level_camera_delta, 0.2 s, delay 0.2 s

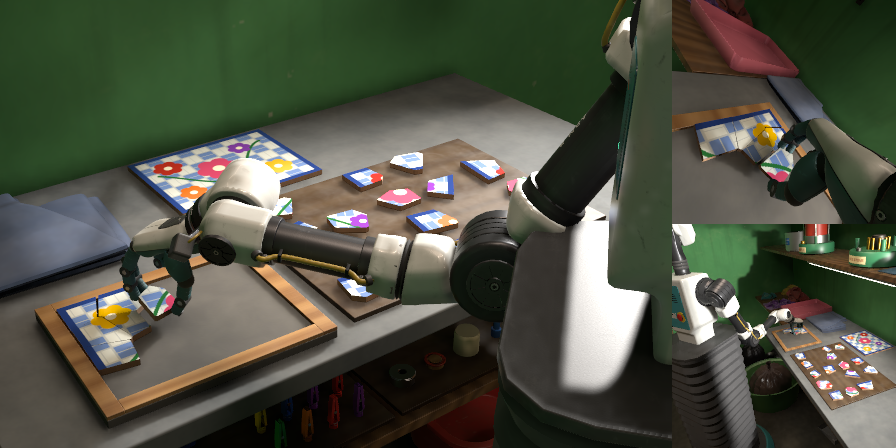R -240 700 1040, -15 99 8, -88 -17 44, 46, tips 15 16 124, 24 76 125, 6 77 125, -11 43 55, -22 42 50. Base. Camera 1599, 0 49 87, 100 1 0

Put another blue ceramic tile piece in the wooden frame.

R500513499500500500485t501510499i500496499m500494499r500500500l500500500 B500500500
